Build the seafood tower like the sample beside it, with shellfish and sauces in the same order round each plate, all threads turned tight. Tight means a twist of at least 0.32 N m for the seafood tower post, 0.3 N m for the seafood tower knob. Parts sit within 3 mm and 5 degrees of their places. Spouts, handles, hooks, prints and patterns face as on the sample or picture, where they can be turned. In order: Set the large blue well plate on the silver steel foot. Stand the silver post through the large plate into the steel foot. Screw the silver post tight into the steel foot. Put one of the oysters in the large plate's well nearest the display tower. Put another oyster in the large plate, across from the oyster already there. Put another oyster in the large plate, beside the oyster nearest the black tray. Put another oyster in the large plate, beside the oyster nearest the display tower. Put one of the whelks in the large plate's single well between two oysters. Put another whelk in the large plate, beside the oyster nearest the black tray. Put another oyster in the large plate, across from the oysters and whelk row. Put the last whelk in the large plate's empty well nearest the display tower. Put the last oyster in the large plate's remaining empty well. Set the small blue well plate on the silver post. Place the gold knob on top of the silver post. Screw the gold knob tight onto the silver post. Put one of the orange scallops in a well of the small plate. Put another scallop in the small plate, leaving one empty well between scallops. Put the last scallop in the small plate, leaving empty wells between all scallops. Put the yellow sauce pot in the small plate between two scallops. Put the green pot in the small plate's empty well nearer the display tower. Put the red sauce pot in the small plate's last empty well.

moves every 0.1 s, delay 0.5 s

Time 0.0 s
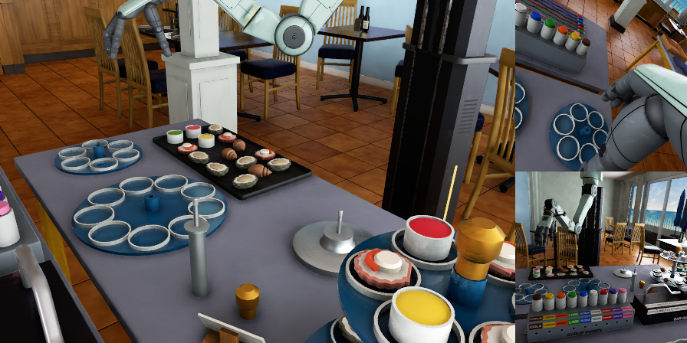C525 R424553539500600500404500471115t519487648i527625649m505626650r484626645e524542549

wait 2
Ri501500500m501500500r500488501
Ri502500500m502500500r500451492
Ri503500500m502500500r502430465
Rm502500500r503440438
Rr504472445
hold
Rr500500491
Ri500499500r500500497
R501503496t500504501i500494501m500496500
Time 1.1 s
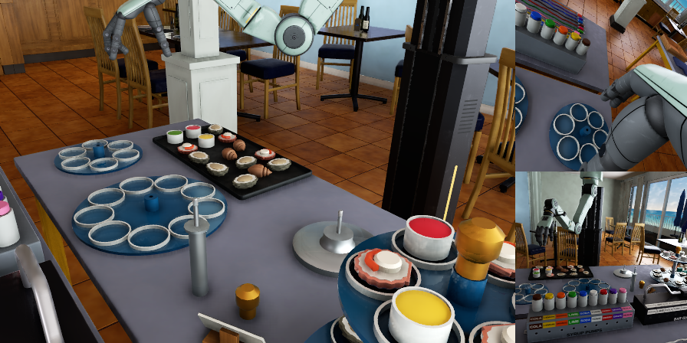C525 R424553539500600500404500471115t519487648i529625649m507626650r483576636e524542549

R503507490t500507501i500491501m500493500
R505513481t500510501i500489500m500490500
R506519472t500510500i500489500m500489500
R508524465t500510500i500490500m500489500
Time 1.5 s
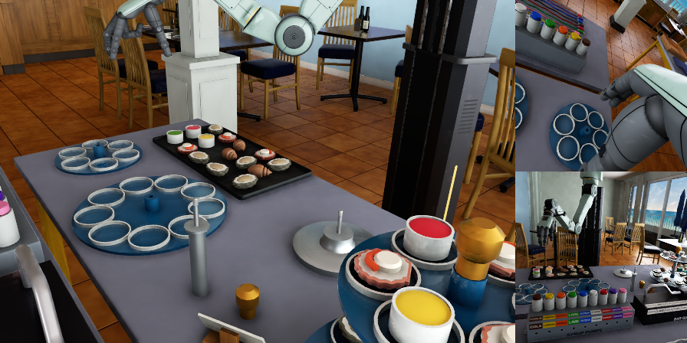C525 R424553539500600500404500471115t519487647i530625649m508626650r487548581e524542549

R509527461500499500500t500510500i500490500m500489500
R510529460t500511500i500489500m500489500
R510530460t500511500i501489500m500489500
R510531460t500511500i501489500m500489500
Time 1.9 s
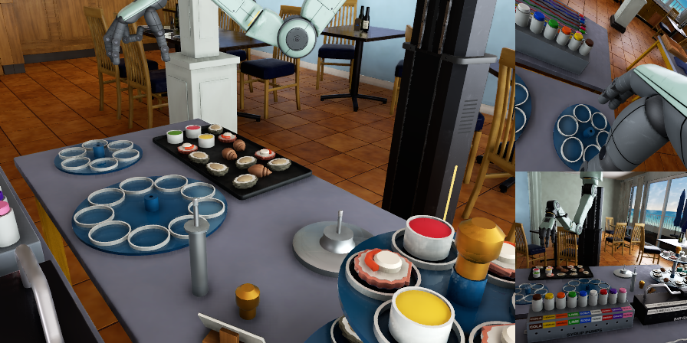C525 R425556535500600500404500471104t520494649i530615650m508619650r487548580e526543547

R510531461t500510500i500495500m500489500
R509531461t500510500i500495500m500495500
R509532462t500502500i500496500m500495500
R509532462t500502500
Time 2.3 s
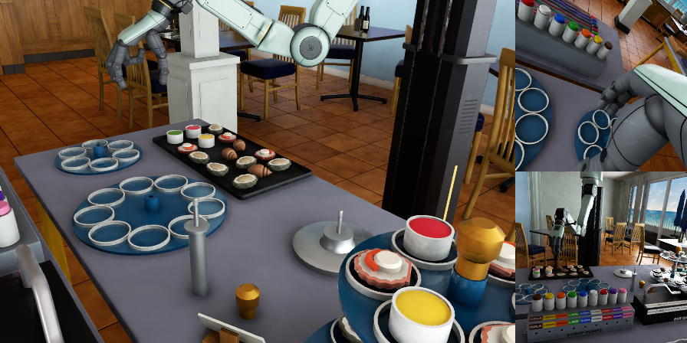C525 R429568518500600500405501470077t520507649i530602650m508605650r487548580e533547540

R509532463499499501500t500502500
R509534463t501513498i499494499m500494498r500500497
R509535464t500502500i499500500m500499500r499500500
R508533467i500501500r500500501
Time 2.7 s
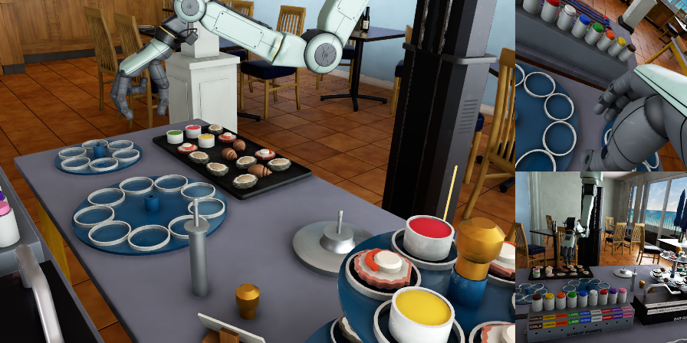C525 R433582500501600500405501470053t520520649i531592650m508592650r487548580e540550535

R507530472
R505525480
R502518489
R501510495500499500500
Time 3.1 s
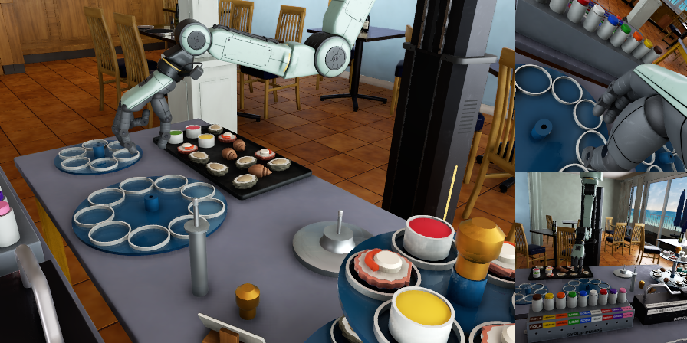C525 R437597483500600500405500469044t520524649i531587650m508588649r487548579e543551530

hold
R500500500
hold
Rt500501500
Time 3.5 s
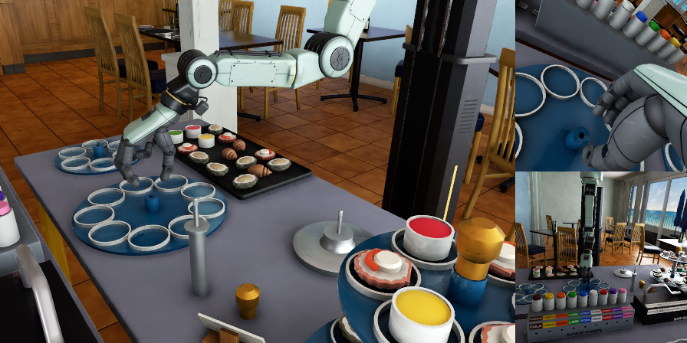C525 R441610471500600500405500469045t520524649i531588650m508588650r487548580e544550525

R499503501t500504500i500496500m500496500
R499508501t500505500i500495500m500495500
R499513501t500505500i500495500m500495500
R499517501t500504500i500495500m500495500
R500517500t500504500i500495500m500495500
